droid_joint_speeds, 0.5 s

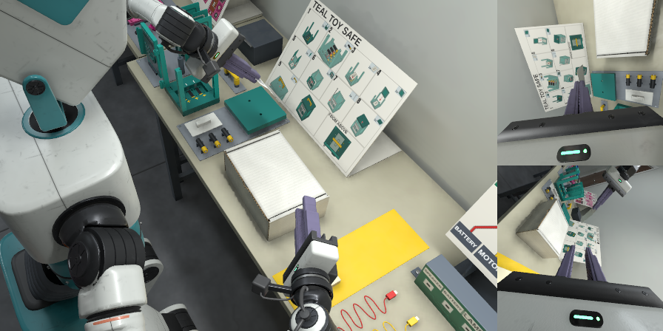R joints -43 64 44 122 -42 47 -138, 414 -271 1010, 55 81 -21, 37 -1 93, 26. L joints 93 29 -71 119 -120 101 -12, 513 81 1043, 67 -3 -74, -74 4 -67, 0. Torso joints 301. Base. Camera 57 -634 1770, 33 53 -78, 85 -52 1

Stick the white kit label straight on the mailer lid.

[0.00, 0.00, 0.00, 0.00, 0.00, 0.00, 0.00, 0.80, 0.17, -0.65, -0.51, -0.09, -0.23, -0.03, 0.67, 1.00, 0.000, 0.000, 0.000, 0.000]
